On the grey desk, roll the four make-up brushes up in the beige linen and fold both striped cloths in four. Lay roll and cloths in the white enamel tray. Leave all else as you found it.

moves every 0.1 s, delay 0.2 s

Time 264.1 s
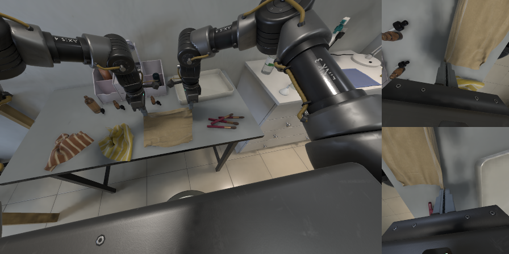C555 R494621363501600500480501598002e546526339 L438621352500600500520500402002e401523309 E489555

R496518523e484514500 L495518522
R495518525 L495518525
R495517527 L495517527e519525509
R495516525 L495516526e520526508
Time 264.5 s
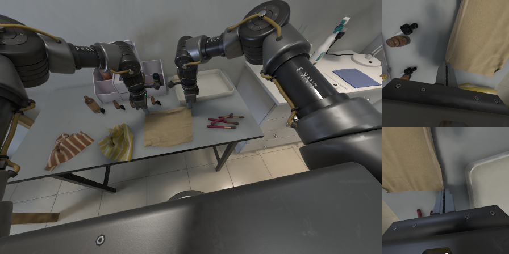C555 R492629372500600500480501598002e539533340 L436629361501600500520500402002e406531313 E489555

R496515522e480524497 L496515521
R497513513e487521499 L498513513
R499511504 L499511505
R500506500 L500506501
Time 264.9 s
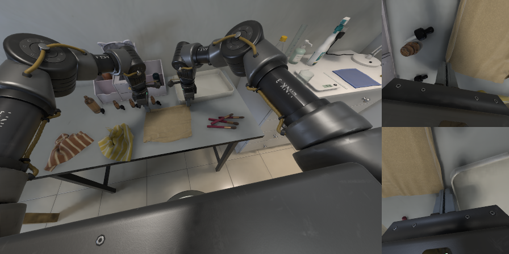C555 R490635382500600500480501598002e530541338 L435635370501600500520499402002e414540316 E489555

L500503500
hold
hold
hold
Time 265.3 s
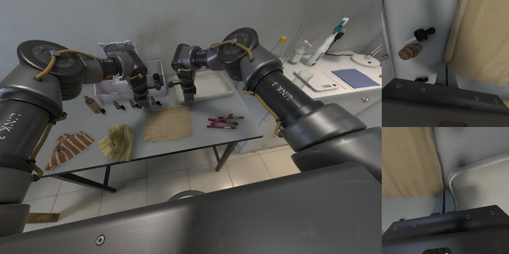C555 R490637383500600501480499598002e529544339 L435638371500600500520500402002e415543317 E489555

hold
hold
L500502502
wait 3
E503501
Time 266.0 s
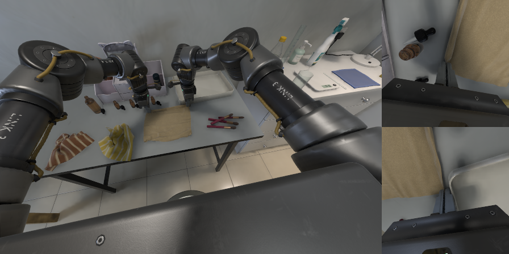C555 R490637383500600501480499598002e529544339 L435638371500600500520500402002e416543317 E489555

E514506
E525511
E525511
hold
hold
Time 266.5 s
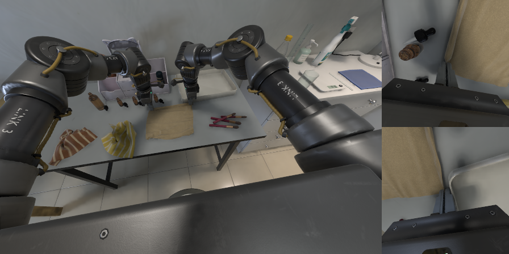C556 R496636383500600501484499599002e533544338 L440638374500600500516500401002e419543320 E492556

hold
hold
hold
hold
L499500501
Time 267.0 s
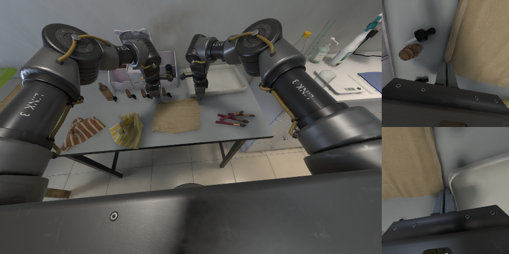C558 R505636383500600501490499599002e539544336 L449637378500600500510500401002e425543325 E495558

R501502499 L500497500
R501499498 L500494499
R501497497 L500494498
R501497496 L500496497
R500498495 L501498496
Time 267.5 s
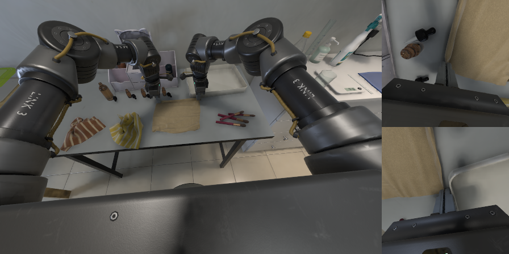C558 R505636383500600500490500599002e540543335 L449636377500600500510500401002e424541324 E495558

R500500495 L501501495
R501504494 L500504494
R501506494 L500506493
R500505495 L500505496
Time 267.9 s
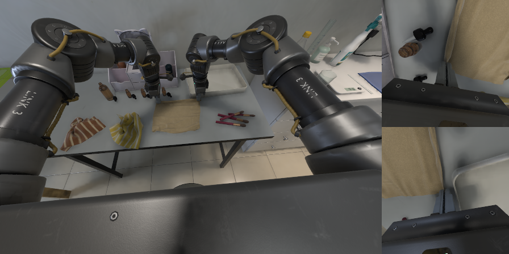C558 R505635381500600500490500599002e541542335 L449635375500600500510500401002e423540324 E495558

hold
hold
hold
hold
hold
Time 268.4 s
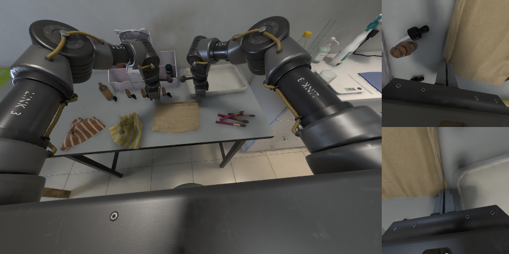C558 R505637379500600500490500599002e543543336 L449637374500600500510500401002e421541324 E495558

L500500498
hold
L500499499
hold
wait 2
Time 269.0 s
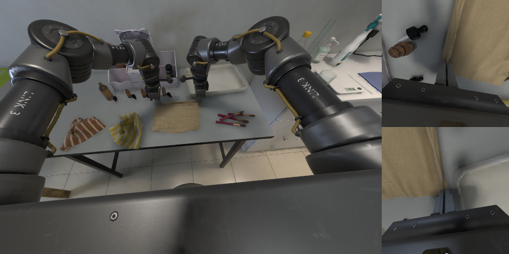C558 R505637379500600500490500599002e543543336 L449637373500600500510500401002e421541324 E495558

R500499502 L500499502
R500498503500500500506 L500498504500500500510
R500498503 L500499504500500500506
hold
hold
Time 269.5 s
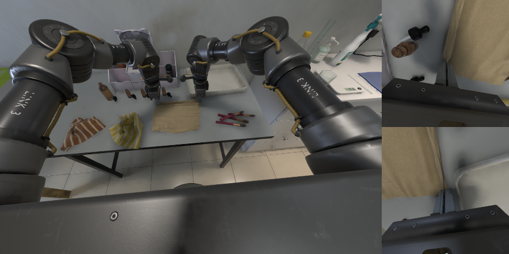C558 R505637380500600500490500599002e542543336 L449636374500600500510500401007e422541324 E495558

hold
hold
hold
hold
hold
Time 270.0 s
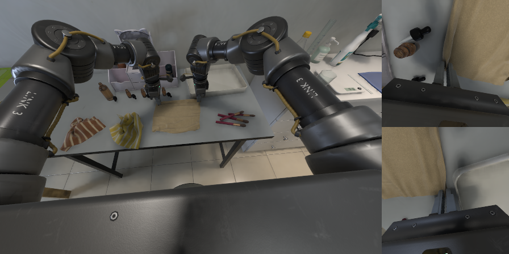C558 R505636380500600500490500599006e542543336 L449637375500600500510500401008e422541324 E495558

hold
hold
hold
hold
hold
hold
hold
hold
hold
hold
hold
hold
hold
hold
hold
hold
hold
hold
hold
hold
hold
hold
hold
hold
hold
hold
hold
hold
hold
hold
hold
hold
hold
hold
hold
hold
hold
hold
hold
hold
hold
R500500500500500500506 L500499500500500500504
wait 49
R500499499
R500494500 L500494500
R500487500 L500487500
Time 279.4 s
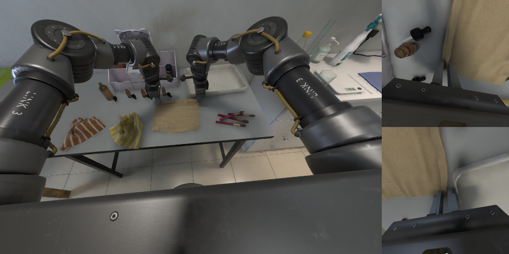C558 R505636380500600500490500599012e542543336 L449636375500600500510500401012e422541324 E495558

R500480500 L500480500
R500477499500500500504 L500477499
R504477496 L500477494
R507479491500500500508 L501478487500500500506
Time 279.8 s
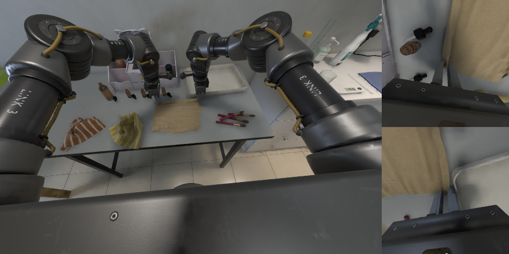C558 R505632380500600500490500599012e542540335 L449632375500600500510500401012e421538324 E495558

R513480483 L502479478
R517481477500500500505 L502480470
R521483474e538481498 L502484464
R524488473e539483496 L503489461
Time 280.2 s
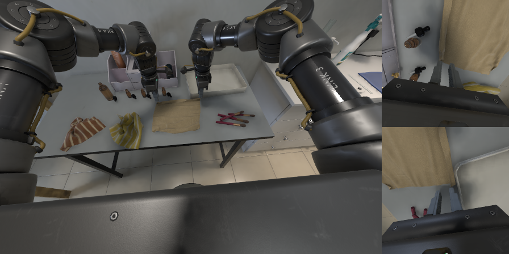C558 R508623377500600500490500599020e549532335 L450623370500600500510500401018e416530322 E495558

R527492473e539487495 L504494461e482489493
R530495474e540492495 L506498461
R534497474e542494493 L508500459
R539498473499500500509e544495491 L510500456499500500506
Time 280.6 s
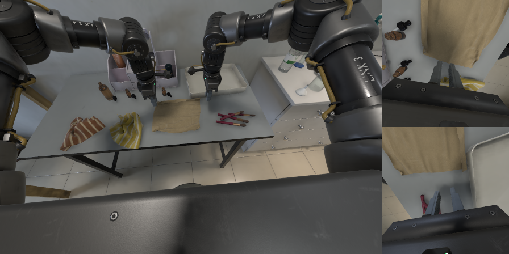C558 R518617366500600501490499599025e565525334 L451618355500600501510501401018e407524319 E495558

R543499472e548496488 L512500453
R543499473e546496486 L512500455
R529500482 L508500470
R512500493 L503500488
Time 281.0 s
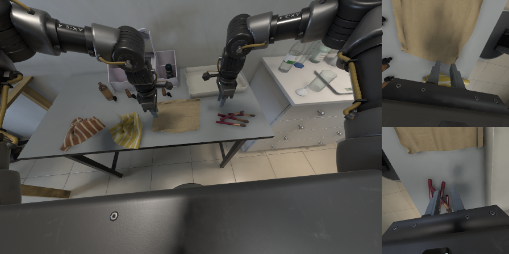C558 R533617355500600500490500599033e583523331 L455618338500600500510500401024e403523317 E495558

hold
R498500501
R499500500500500500500
hold
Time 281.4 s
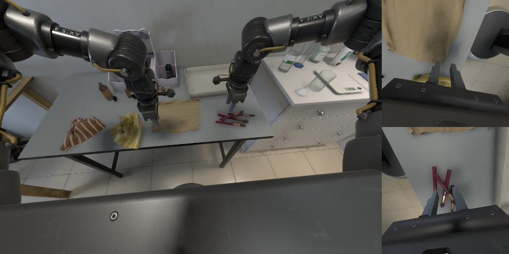C558 R540617351500600500490500599034e591523328 L457618330500600500510500401024e403523317 E495558

hold
hold
hold
hold
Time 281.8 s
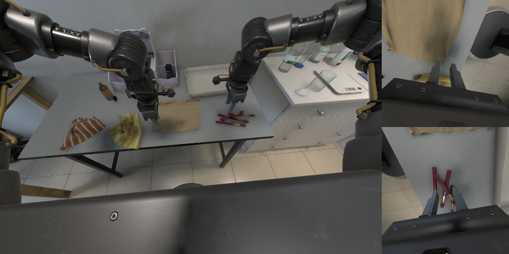C558 R540617351500600500490500599034e591523328 L457618330500600500510500401024e402523317 E495558

R508509500500494500500 L486499503
R515518500500489500500 L471499506
R517522500500486500500 L464500507
R514520501500485500492 L467500506
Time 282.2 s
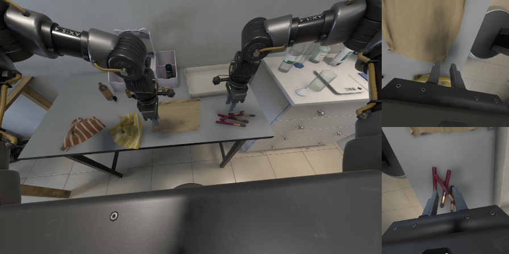C558 R541618351500600500487500599034e592523328 L455618331500600500510500401024e401523317 E495558

R511519500500485500500 L476500505501500501500
R508517500500487500500 L485499503
R504516500500491500500 L493500502
R501514500
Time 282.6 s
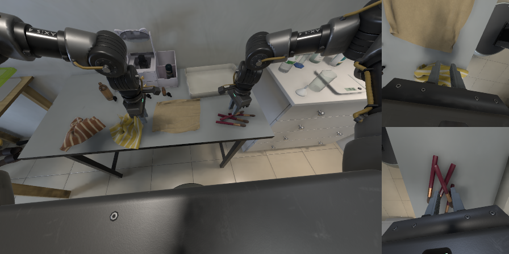C558 R547626351500600500467500594026e596529328 L442618333500600500510500401024e391523312 E495558

R500513500
R500512500
R500509500
R500506500
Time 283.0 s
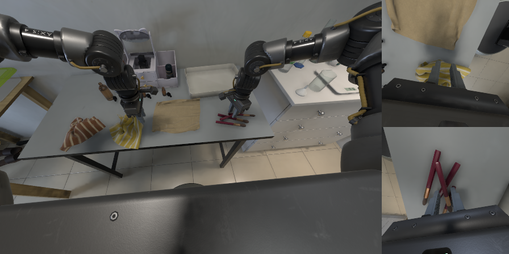C558 R548633351500600500460500591026e596533329 L440618334500600501510501401024e389523312 E495558

hold
hold
hold
R500500500500500500489
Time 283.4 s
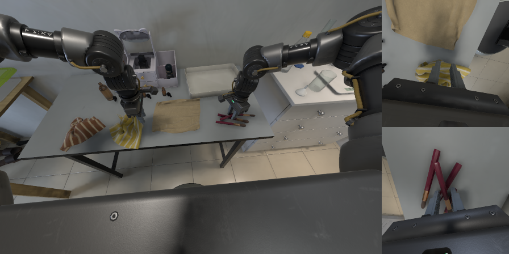C558 R548635351500600500460500592026e595535329 L440618334500600501510501401024e389523312 E495558

hold
hold
hold
R500500500500500500492
hold
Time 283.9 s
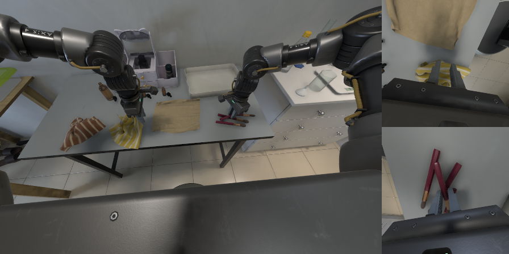C558 R548636351500600500460500592015e595535329 L440618334500600501510501401024e389523312 E495558

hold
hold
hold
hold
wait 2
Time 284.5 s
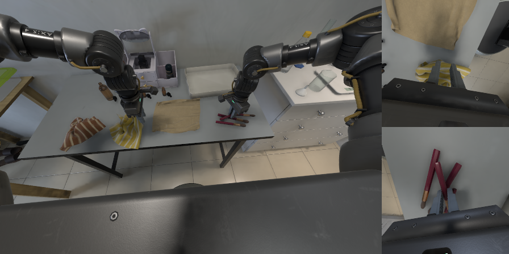C558 R548636351500600500460500592012e595535329 L440618334500600501510501401024e389523312 E495558

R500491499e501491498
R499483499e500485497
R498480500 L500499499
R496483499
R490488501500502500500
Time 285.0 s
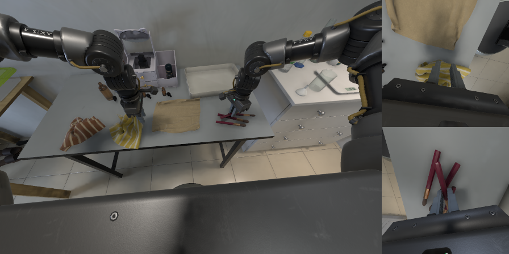C558 R548631351500600500460500592012e596531328 L440618334500600501510501401024e389523312 E495558

R481492502500504500500
R468494504500506500500
R456494505500506500500
R448495506500506500500
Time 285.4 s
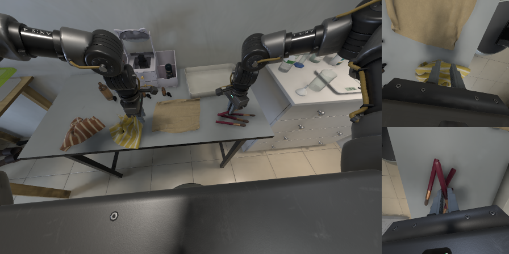C558 R542626352500600500463500593012e593528329 L440617333500600501510501401024e389523312 E495558

R443496506500505500500e447500512
R443497506501505500504e447500509
R445499506501505500500e448502506
R447501506500506501500e450507504
